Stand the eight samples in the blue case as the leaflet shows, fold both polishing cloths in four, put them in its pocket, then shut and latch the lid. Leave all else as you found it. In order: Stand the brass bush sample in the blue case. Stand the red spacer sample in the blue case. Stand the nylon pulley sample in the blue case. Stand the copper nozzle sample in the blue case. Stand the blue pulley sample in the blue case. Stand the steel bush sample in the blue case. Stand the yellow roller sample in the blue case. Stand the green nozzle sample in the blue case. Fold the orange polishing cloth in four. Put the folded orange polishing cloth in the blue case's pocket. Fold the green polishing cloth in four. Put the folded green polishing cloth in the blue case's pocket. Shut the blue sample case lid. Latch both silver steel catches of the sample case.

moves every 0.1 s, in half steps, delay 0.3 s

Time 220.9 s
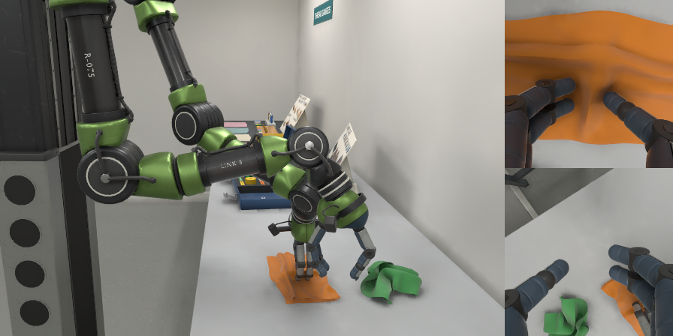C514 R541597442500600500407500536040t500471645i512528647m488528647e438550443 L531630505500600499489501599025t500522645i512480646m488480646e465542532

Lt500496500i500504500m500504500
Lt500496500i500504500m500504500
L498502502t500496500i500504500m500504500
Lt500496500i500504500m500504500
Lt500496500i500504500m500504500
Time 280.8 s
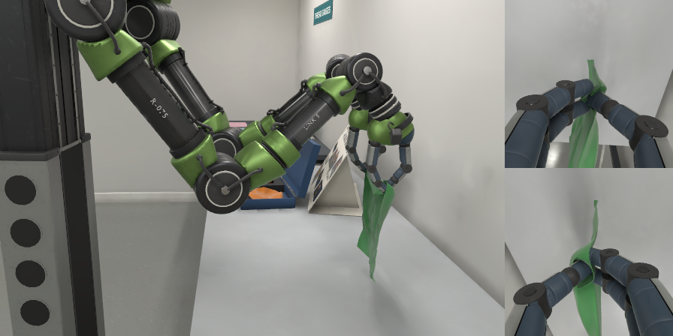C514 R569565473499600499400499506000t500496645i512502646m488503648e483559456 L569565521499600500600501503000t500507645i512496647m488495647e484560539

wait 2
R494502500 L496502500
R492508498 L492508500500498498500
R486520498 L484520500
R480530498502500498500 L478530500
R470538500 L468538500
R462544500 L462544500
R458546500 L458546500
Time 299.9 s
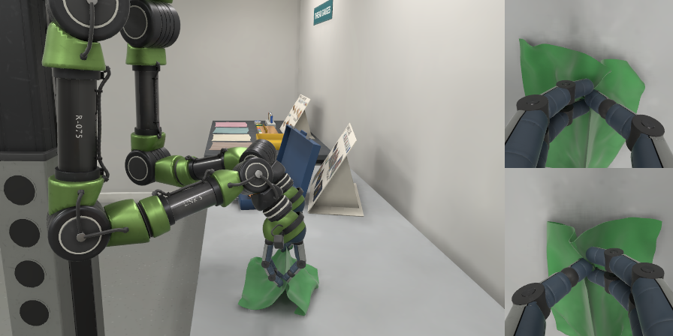C514 R517614473500600500401500511000t500495645i512506647m488505646e423575438 L521613517500600500600500490000t500505645i512496647m488495647e428575555

R486438518500494500500 L478438518500494500500
R484438520500494500500 L474440522500494502500
R480442524500494500500 L470444524500494502500
R478444526500494500500 L466446526500494500500
R476450526500494500500 L466452526502494500500
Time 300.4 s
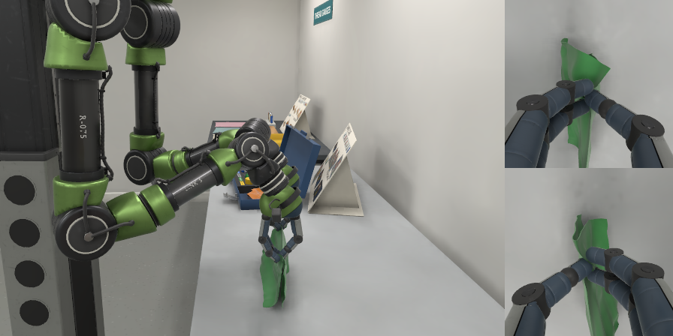C514 R515602476500600500400500508000t500495645i512506647m488505646e425575438 L517602520500600500600500494000t500505645i512496647m488495647e426575556

R478456524500494502500 L468456524502494500500
R482466518 L476466518
R488476512500496502500 L484478512500496500500
R492486508 L490488508
R494492504
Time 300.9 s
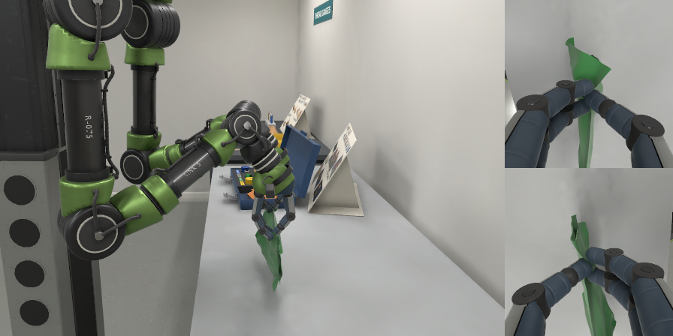C514 R511593481500600500400500504000t500495645i512506647m488505646e428575440 L511592525500600500600500498000t500505645i512496647m488495647e424575557

hold
hold
hold
hold
hold
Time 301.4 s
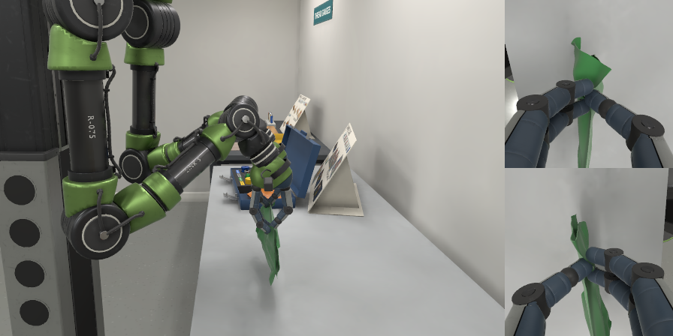C514 R510591482499600500400499503000t500495645i512506647m488505646e429576440 L510591526500600500600500499000t500505645i512496647m488495647e423575557

hold
hold
hold
hold
hold
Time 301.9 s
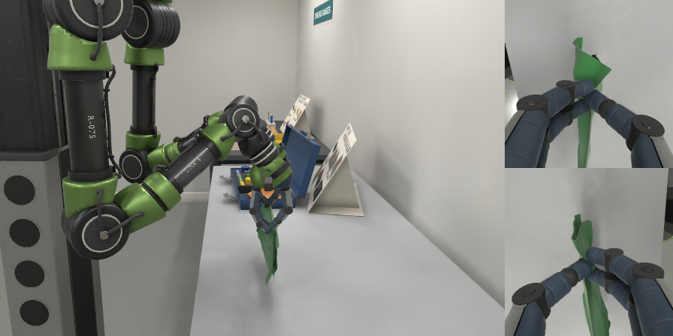C514 R510591482499600500400499502000t500495645i512506647m488505646e429576440 L511591526500600500600500499000t500505645i512496647m488495647e423575557

hold
hold
hold
hold
hold
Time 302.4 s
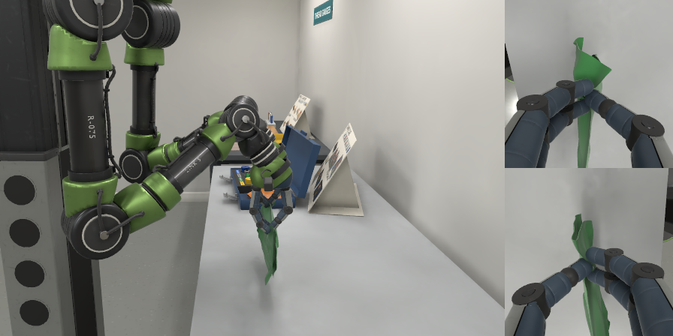C514 R510591482499600500400499502000t500495645i512506647m488505646e429576440 L511591526500600500600500499000t500505645i512496647m488495647e423575557

hold
hold
hold
R500504500 L500502500
R502510500 L502508500
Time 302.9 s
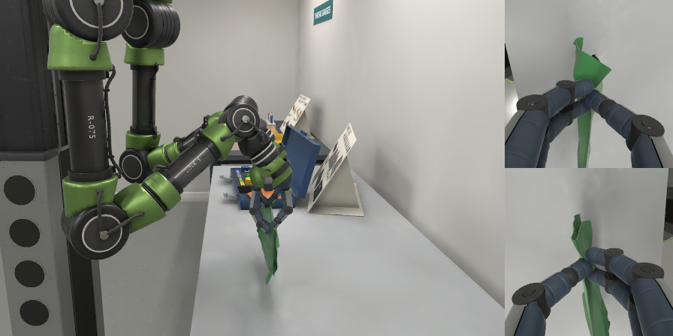C514 R510591482499600500400499502000t500495645i512506647m488505646e429576440 L511591526500600500600500499000t500505645i512496647m488495647e423575557

R506520500 L506520500
R512528500 L510530500
R520536500 L518538500500500502500
R528542500500500502500 L528542500500500504500
R534542498500500506500 L536542500500500508500
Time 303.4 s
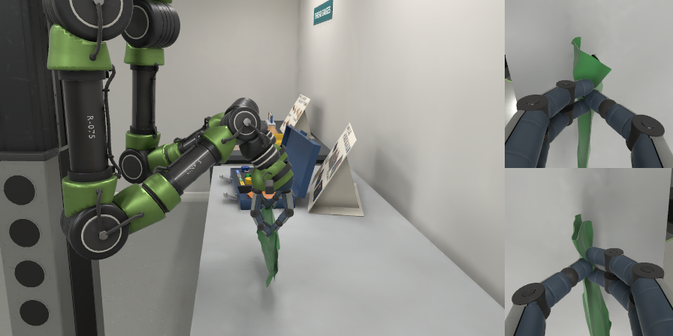C514 R511594482499600500400499502000t500495645i512506647m488505646e429576440 L512595526500600500600500499000t500505645i512496647m488495647e423575557

R538542498500500510500 L540540500500500510500
R542540500500500510500 L542540500500500510500
R542540500500500510500 L542540500500500510500
R542538500500500510500 L542538500500500510500
R542538500500500510500 L542538500500500510500
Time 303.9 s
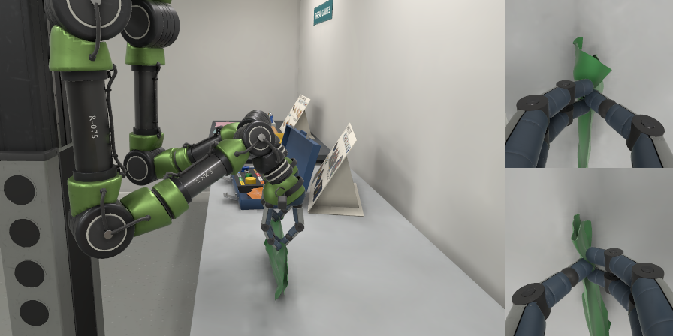C514 R518602482495600500400495503000t500495645i512506647m488505646e433576442 L519602526495600500600505499000t500505645i512496647m488495647e428575554

R542538500500500510500 L542538500500500510500
R544538500500500510500 L542538500500500510500
R544540500500500510500 L544538500500500510500
R544540500500500510500 L544538500500500510500
R544538500500500510500 L544538500500500510500
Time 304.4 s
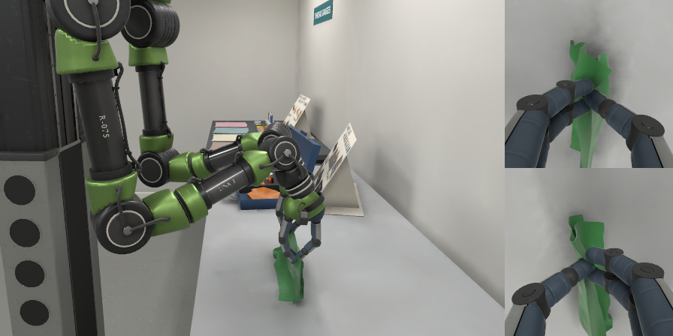C514 R527610482487599500401487502000t500495645i512506647m488504646e441575446 L527610525487599501599513499000t500505645i512496647m488495647e438575551

R544536500500500512500 L544536500500500512500
R544534498500500512500 L546534502500500512500
R546532500500500510500 L546534500500500510500
R548530500502500510500 L548532500500500510500
R550530500502500510500 L550530500500500510500
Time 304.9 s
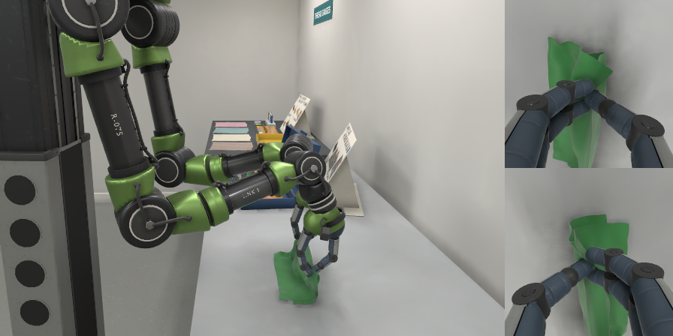C514 R537619482478598500403478502000t500495645i512506647m488504646e451573450 L537619525478597501597522499000t500505645i512496647m488495647e449574548

R550528500500500512500 L550528500500500512500
R550528500500500512500 L550526500500500512500
R548526500500500510500 L548524500500500510500
R542522500500500508500 L542522500500500508500
R530516500500500506500 L532516500500500506500
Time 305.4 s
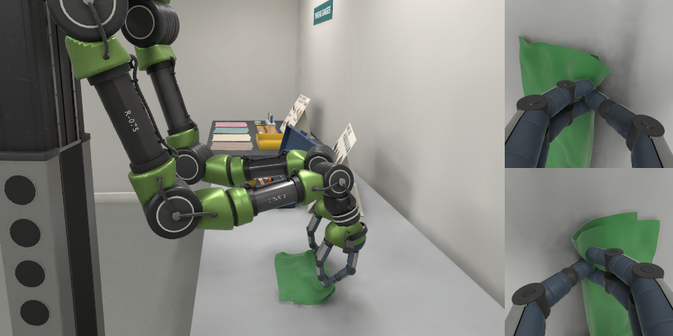C514 R547625482470595500405470502000t500495645i512506647m488504646e464570453 L547625525470595501595530499000t500505645i512496647m488495647e462571545

R520510498500500504500 L520510500500500504500
R510504498 L510504500
R504502498
hold
hold
